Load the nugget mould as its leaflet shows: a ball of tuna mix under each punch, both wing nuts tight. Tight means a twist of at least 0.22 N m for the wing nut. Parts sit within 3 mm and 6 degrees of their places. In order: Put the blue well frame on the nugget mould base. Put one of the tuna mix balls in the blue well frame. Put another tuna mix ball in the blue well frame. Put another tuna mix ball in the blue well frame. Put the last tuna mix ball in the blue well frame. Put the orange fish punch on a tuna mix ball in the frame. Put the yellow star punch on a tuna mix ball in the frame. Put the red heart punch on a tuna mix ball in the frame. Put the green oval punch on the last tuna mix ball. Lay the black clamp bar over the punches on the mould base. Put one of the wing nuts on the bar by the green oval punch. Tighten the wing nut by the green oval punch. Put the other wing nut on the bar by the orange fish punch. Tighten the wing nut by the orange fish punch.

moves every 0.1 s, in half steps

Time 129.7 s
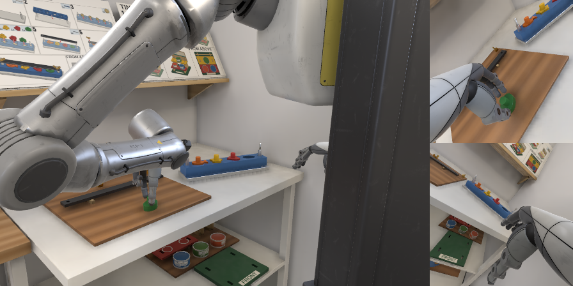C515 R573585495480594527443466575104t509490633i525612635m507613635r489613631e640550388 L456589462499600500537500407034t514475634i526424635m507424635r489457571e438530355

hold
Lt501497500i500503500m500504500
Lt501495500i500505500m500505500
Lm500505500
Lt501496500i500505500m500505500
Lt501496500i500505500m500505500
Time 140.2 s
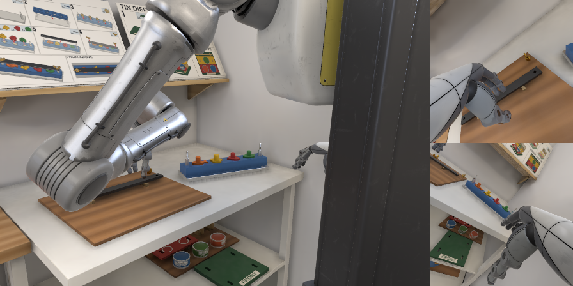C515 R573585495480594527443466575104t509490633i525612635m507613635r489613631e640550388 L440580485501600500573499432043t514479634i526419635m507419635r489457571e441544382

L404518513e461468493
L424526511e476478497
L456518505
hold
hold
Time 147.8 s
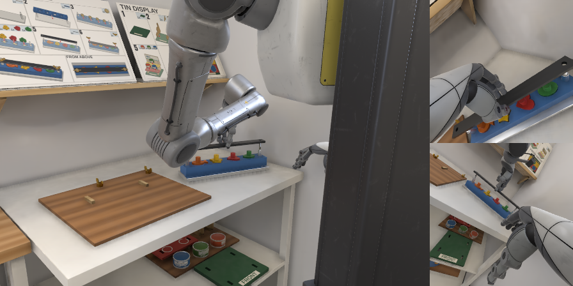C515 R573585495480594527443466575104t509490633i525612635m507613635r489613631e640550388 L508573544500600502546502411021t515469634i526431635m508431635r489453560e474547448

L501504498t506457479
L500502497t506457479
L500504497t506457479e492498501
L500506497t506457479
L498504499t506457479
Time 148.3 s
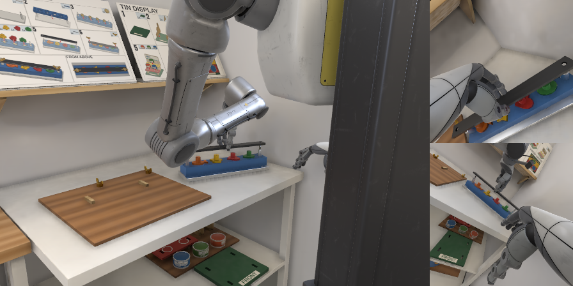C515 R573585495480594527443466575104t509490633i525612635m507613635r489613631e640550388 L508575544500600502546502411021t515469634i526431635m508431635r489453560e473547448

Lt506457479
L500498497t506457479
Lt506457479m497523489
Lt506457479
L500504497t506457479m499522490
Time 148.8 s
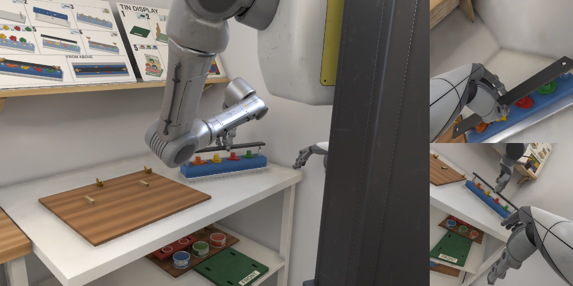C515 R573585495480594527443466575104t509490633i525612635m507613635r489613631e640550388 L508576544500600502546502411021t515469634i526431635m503431635r489453560e473547448

L500516497500500500500t505457479m503521490
L500522497t505457479
L500516497t505457479m499522490
L500508497t505457479
L500502497t505457479
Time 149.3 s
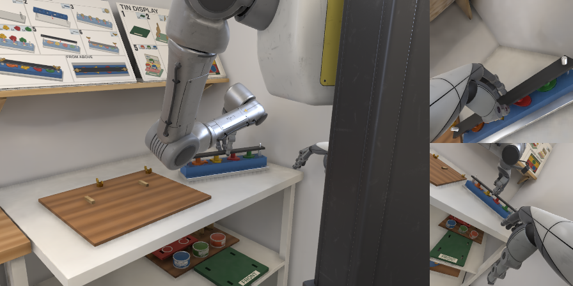C515 R573585495480594527443466575104t509490633i525612635m507613635r489613631e640550388 L508580544500600502546502411021t515469634i526431635m506431635r489453560e473548447

Lt505457479
L500498497t505457479
Lt505458479
Lt502477492i499512496m501511495
Lt500500501i500501500m500501500
Lt500501500i500499500m500499500
hold
L500500497t500499499i500499500m500499500
Lt500500499i500499500
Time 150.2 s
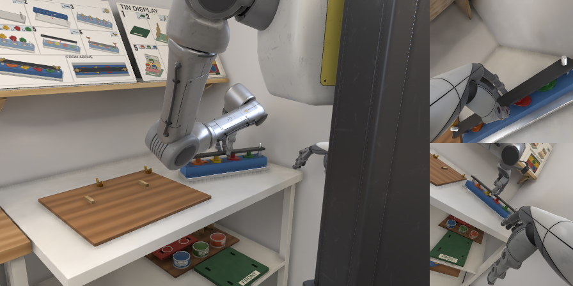C515 R573585495480594527443466575104t509490633i525612635m507613635r489613631e640550388 L508580544500600502546502411026t515471634i526429636m505429635r489453560e473548447

Lt499504500i499495500m499495500
Lt499508500i499492500m500491500r500502505
Lt499509500i500491500m501489500
Lt499505500m502494500r500501506
Li500498500m502499500r500501506
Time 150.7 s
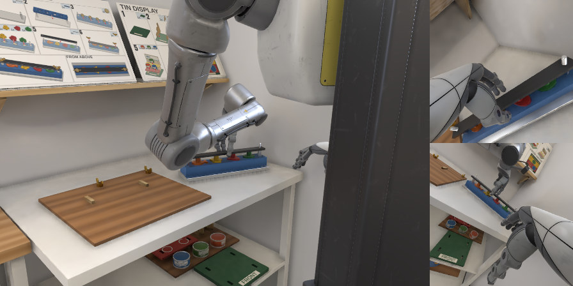C515 R573585495480594527443466575104t509490633i525612635m507613635r489613631e640550388 L508581544500600502546502411045t514480634i526419636m506418636r489455566e473548447

Lr500501505
Lt500499500r500502504
Lr500501502
hold
hold
L501482498
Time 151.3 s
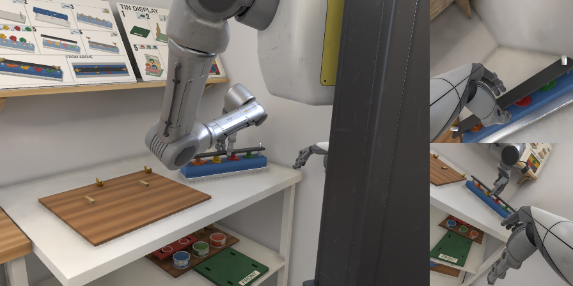C515 R573585495480594527443466575104t509490633i525612635m507613635r489613631e640550388 L508580544500600502546502411044t514479634i525420636m507419636r489457571e473548447

L501454498
L498450499
L498470499
hold
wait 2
Lt500501500i500498500m500501499
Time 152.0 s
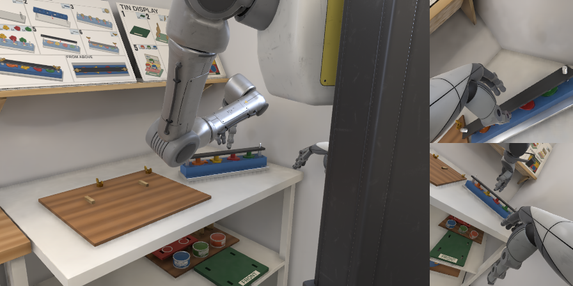C515 R573585495480594527443466575104t509490633i525612635m507613635r489613631e640550388 L508573544500600502546502411043t514479634i525420636m507419636r489457571e473547449

Lt499507501i499490501m499511494
Lt497518501i495479501m498524478
Lt496526500i494475500m499531458
Lt496524498i493479498m501521454
Li495489497m501508470
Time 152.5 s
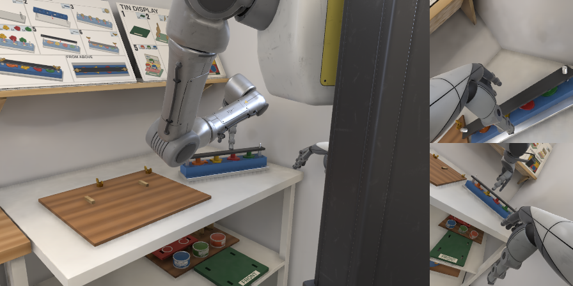C515 R573585495480594527443466575104t509490633i525612635m507613635r489613631e640550388 L508573544500600502546502411066t509505635i519392636m506452594r489457571e473547449

hold
Lm500500496
hold
hold
L481464494500504500500t501495501i500508502
L461434490500508500500t501491501i500512501e458482506
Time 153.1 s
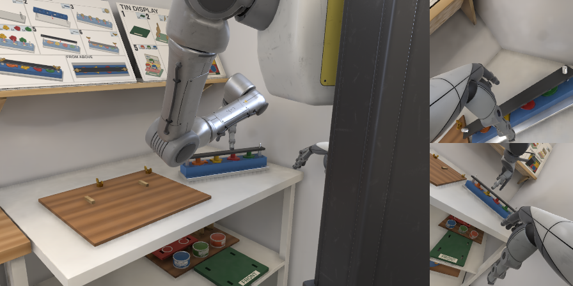C515 R573585496480594527443466575104t509490633i525612635m507613635r489613631e640550388 L506571544500600502545502411072t509509633i516390635m506453580r489457571e472547449

L431448485498514499500t502489501i500514501
L408484481498518499500t502489500i500511500
L396506479498520499500t502491500i500510500
L398514478500520500500t502491500i500510500
L398516478500520500500t502490500i500511500e418478445
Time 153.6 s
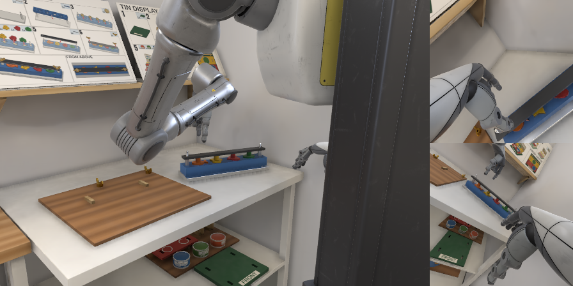C515 R573585495480594527443466575104t509490633i525612635m507613635r489613631e640550388 L484566540500600501530501405046t511493634i516410636m506453580r489457571e453543440

L399516479500520500500t502490500i500511500
L399516479500520500500t502491500i500511500
L399516479500518500500t502491500i500505500
L401518480500518500500t501492500i499505500
L405522481500518500500t501497500i500501500
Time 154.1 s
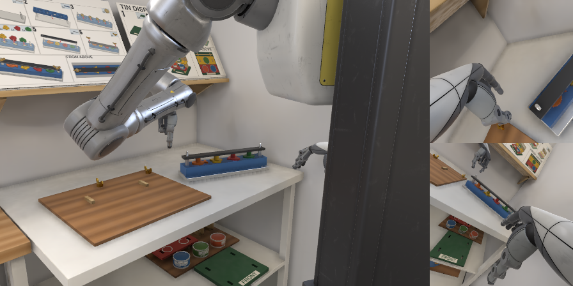C515 R573585495480594527443466575104t509490633i525612635m507613635r489613631e640550388 L457571535500600500512500401025t514479634i516422636m506453580r489457571e435536426

L415534482500516500500t500493498i501514497m500500499r500500499
L429546484500514500500t500501500i500502500m501500500r500500501
L454558489500510500500t500498500
L475562492t500491499i500505499m500500499r500500499
L494542495t500498500i499498500m499500500r500500499
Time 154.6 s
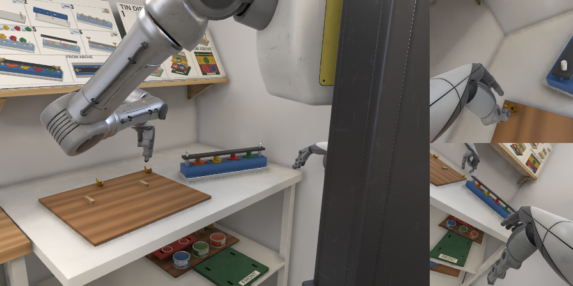C515 R573585495480594527443466575104t509490633i525612635m507613635r489613631e640550388 L441584531500600500501500400018t515474634i516427635m507453580r489457571e429532419

Li500497500r499500500
L503498500m500500501r500500501
hold
L501500498500502500500
L501514496500504500500
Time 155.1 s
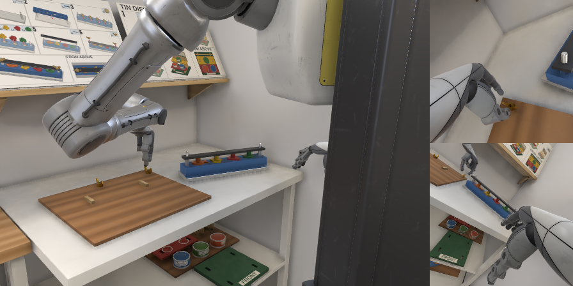C515 R573585495480594527443466575104t509490633i525612635m507613635r489613631e640550388 L440587531500600500501500400019t515474634i517424635m507453580r489457571e430533419

L500530494500504503500
L501534496
L503528497
L501516498
hold
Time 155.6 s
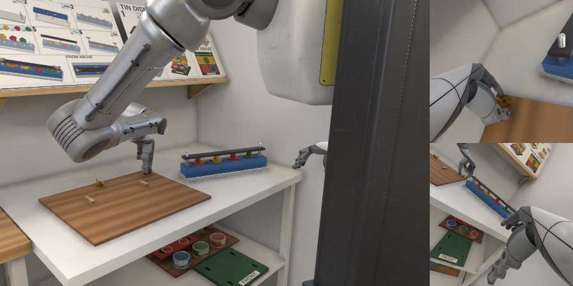C515 R573585495480594527443466575104t509490633i525612635m507613635r489613631e640550388 L440594531499600500499500400019t515474634i517424635m507453580r489457571e432535419

hold
L503498497
hold
hold
L504498498
L506498500
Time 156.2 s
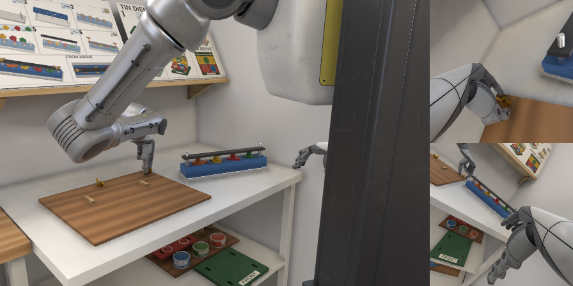C515 R573585495480594527443466575104t509490633i525612635m507613635r489613631e640550388 L440594531499600500499500400019t515474634i517424635m507453580r489457571e432535418

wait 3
Lt501497500i500503500
Lt501496500i500504500
Li500504500
Lt501497500i500504500
Lt501497500i500504500
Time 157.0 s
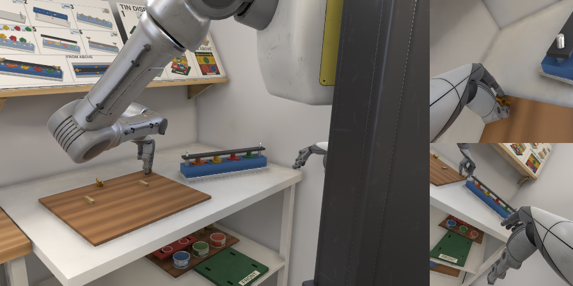C515 R573585495480594527443466575104t509490633i525612635m507613635r489613631e640550388 L441594531499600500499500400012t515470634i517429635m507453580r489457571e432536419

Li500505500
Lt500497501i500505500
Li500505500
Lt500497500i500505500
Lt501494500i500501500
Lt501494498i501505498
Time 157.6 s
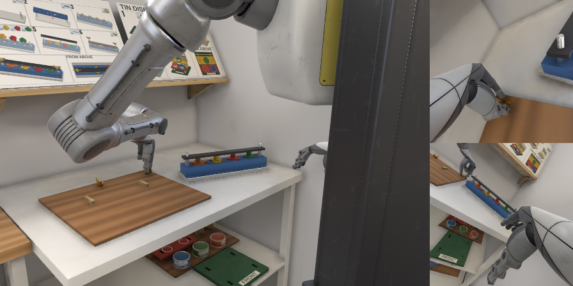C515 R573585495480594527443466575104t509490633i525612635m507613635r489613631e640550388 L441594531499600500499500400007t516467635i517434636m507453580r489457571e432536419

Lt501490497i502509497m500500497r500500497
Lt501487496i502514495
Lt501488496m500500496r500500497
L506474500500502500500t501488497m500500497r500500497
L513434501t501487496m500500497r500500497
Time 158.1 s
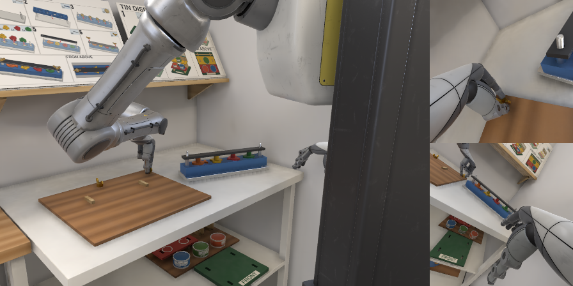C515 R573585495480594527443466575104t509490633i525612635m507613635r489613631e640550388 L441593531499600500499500400005t516465634i517435635m507453576r489457568e431535418

L530410508t501487496m500500497r500500497
L554414515500502500500t501487496m500500497r500499497
L577432521500504500500t501488496m500500497r500499497e504490541
L593456527500506500500t501488496m500500497r500499497
L600472528500508500500t501488496m500500497r500499497
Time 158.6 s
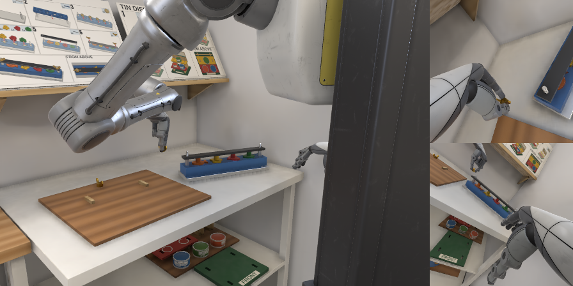C515 R573585495480594527443466575104t509490633i525612635m507613635r489613631e640550388 L456574535499600500496500400005t516465634i517435635m507452572r489455563e431532425

L603482528t501488497m500500497
L603486528498506499500t500488497m500499497r500499499
L603486528500506500500t500488497r500498499
L603488528500506500500t500487496
L603488528500508500500t500487496
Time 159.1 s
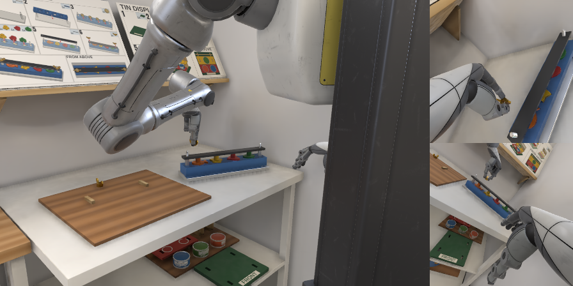C515 R573585495480594527443466575104t509490633i525612635m507613635r489613631e640550388 L482571543499600500491500400005t516465634i517436635m507451568r489453560e443537439

L603486528t500487496
L601488527501506498500t500488496
L601488527501506498500t500488496
L601488527500506500500t500488496
L601488527502506501500t500488496e561492555
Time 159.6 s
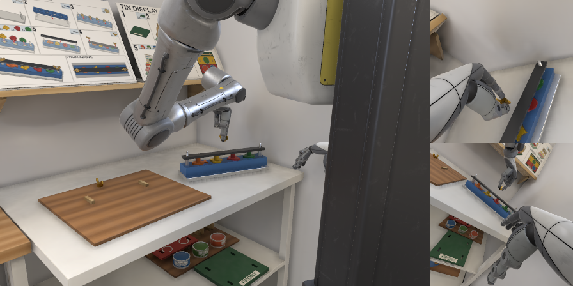C515 R573585495480594527443466575104t509490633i525612635m507613635r489613631e640550388 L509569551500600500485499401005t516465634i517436635m507451568r489453560e459538454

L601486527502506501500t500488497
L601488527500506500500t500488497
L598490527501506498500t500488497e556476554
L590502525501506498500t500487496e540470548
L572520518t500487496e541482533
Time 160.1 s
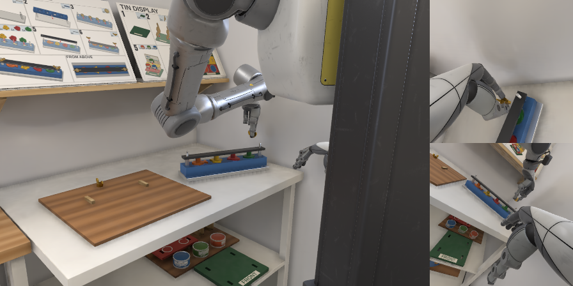C515 R573585495480594527443466575104t509490633i525612635m507613635r489613631e640550388 L535567559499600499480499402005t516465634i517436635m507451568r489453560e474533467

L546526511501504498500t500487496
L519514503t500488496
Lt500488496
Lt500488496
Lt500488497
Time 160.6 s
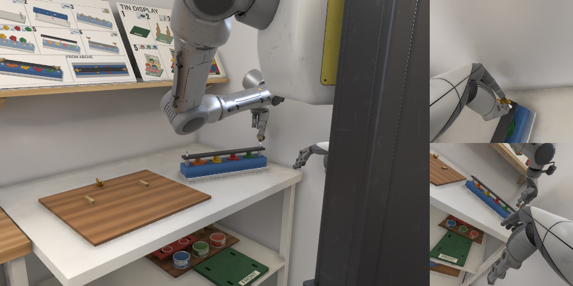C515 R573585495480594527443466575104t509490633i525612635m507613635r489613631e640550388 L541571560499600500478500402005t516465634i517436635m507451568r489453560e479532469

Lt500488497
Lt500488497
L497500497t500487496
Lt500487496
Lt500487496
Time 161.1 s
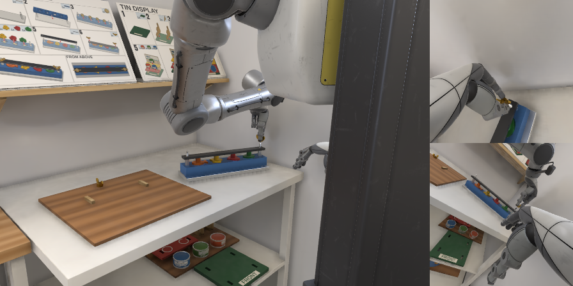C515 R573585495480594527443466575104t509490633i525612635m507613635r489613631e640550388 L541571560500600500478500402005t516465634i517436635m507451568r489453560e478532469

Lt500488496
Lt500488496
Lt500488496i502513496
L500502497500500503500t500488497
L500504497499500504500t500488497
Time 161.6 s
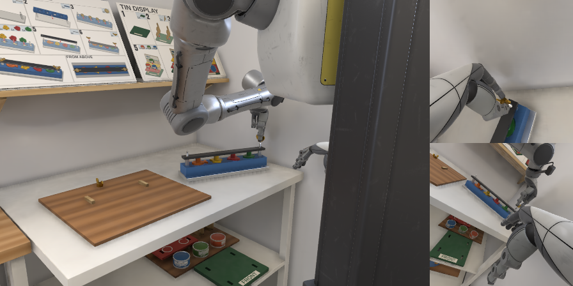C515 R573585495480594527443466575104t509490633i525612635m507613635r489613631e640550388 L541571560499600500478500402005t516465634i517436635m507451568r489453560e479532469

L501506496t500488497
L500506497t500487496
L500504497t500487496
L500504497t500487496
L498506496t500487496
